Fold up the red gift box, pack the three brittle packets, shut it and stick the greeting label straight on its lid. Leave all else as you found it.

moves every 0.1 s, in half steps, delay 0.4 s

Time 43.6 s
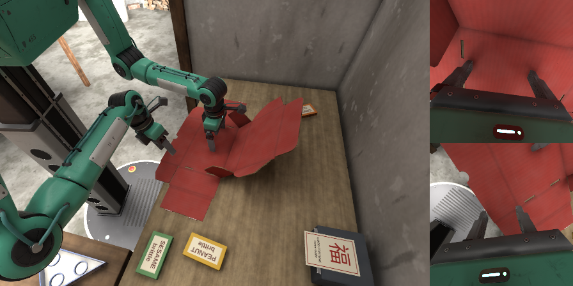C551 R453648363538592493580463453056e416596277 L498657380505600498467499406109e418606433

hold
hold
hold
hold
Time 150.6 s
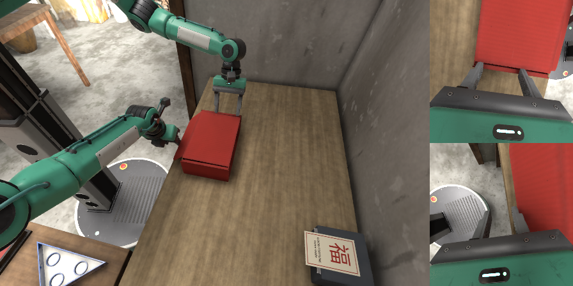C551 R458655374519592534596489475040e415571276 L507639395491592462403500524070e434576464

R502500500
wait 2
R514500498499500492500
R525498496497500481500
R529488494494500475500
R527478494494500475500
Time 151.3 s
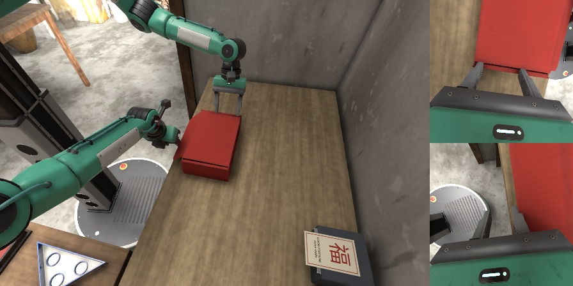C551 R458655374519592534596489475040e415571276 L507639395491592462403500524070e434576464

R529466496494500475500 L494522501502500498500
R529458498495500477500
R526452502497498479500e503492492
R526452504499498482500
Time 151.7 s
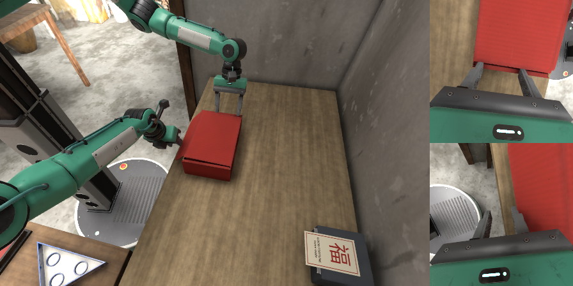C551 R462654372532590530594474476038e412573276 L508639396491592462403500524069e434576464

R521464505
hold
hold
hold
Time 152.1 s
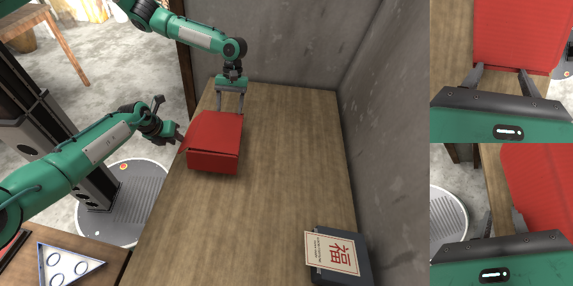C551 R465647371543586526590462478038e411572274 L509639398492593463403501522068e434576465

R509496509504498501500 L482516483
R507500505505498505500 L483514479
R506506503507498507500 L485512476
R504510501506496511500 L486510474
R502512500504496513500 L488508474
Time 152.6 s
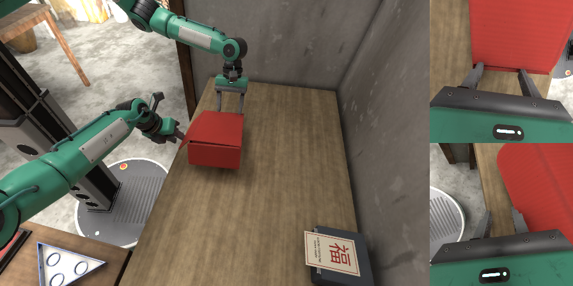C551 R466646370544586525589461477038e411572273 L509639397493593464403501523068e434576465

R504512501504498511500 L489506476
R504512503506498511500 L491506478
R504510503506498511500 L493506481
R504508503505498509500 L494508487
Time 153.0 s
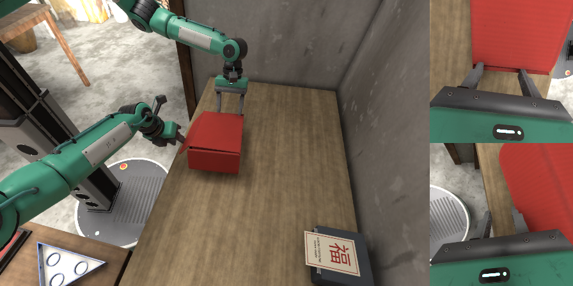C551 R465649369537589528592469476039e412570272 L509639395492593464403501523069e435576463

R501504504503498507500 L495508491
R495500507501500504500
R486500510501500504500
R478502509503500507500
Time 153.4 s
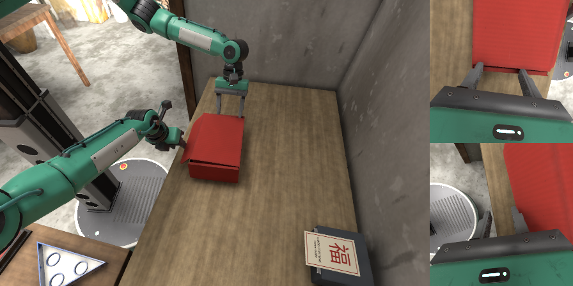C551 R465653368528591531595479476039e415569272 L509638391492593463403501524069e435576461

R477504505503498507500
R486502502501498504500 L494506497
R494500499500500502500
hold
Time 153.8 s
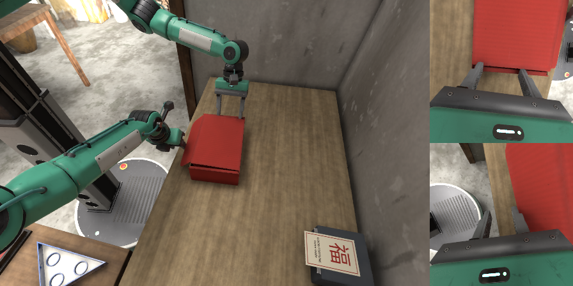C551 R463653370524591532596483476040e415569273 L509638391492593463403501524070e435576461

hold
hold
hold
hold
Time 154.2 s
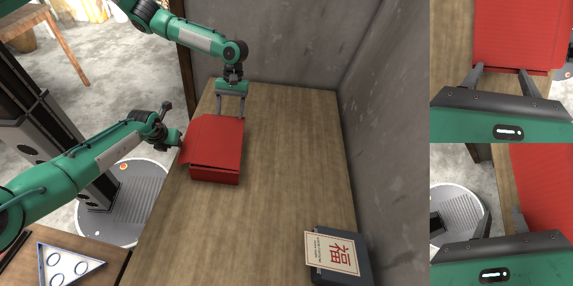C551 R460654370522592533596486476040e415569273 L509638391492593463403502524070e435576461

R496498499
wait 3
R493492505500522500500 L494502497
R486486510500544498500 L494496497
R484482512500554498500 L494492499
R486482510500554498500e452536527 L492490501500498502500
